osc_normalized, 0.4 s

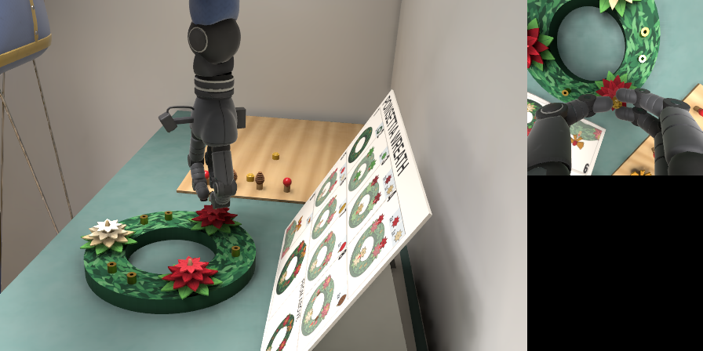R 651 -351 72, 0 0 -100, -44 90 0, 3, tips 0 -15 158, 15 10 160, -15 11 160. Base. Camera 798 -1171 476, -8 92 -40, 99 10 3

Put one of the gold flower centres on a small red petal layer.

[0.006, -0.001, -0.013, 0.000, 0.000, 0.000, 1.00, 0.000, 0.000, 0.000, 0.000, 0.000, 0.000, 0.000, 0.000, 0.000, 0.000, 0.000, 0.000]
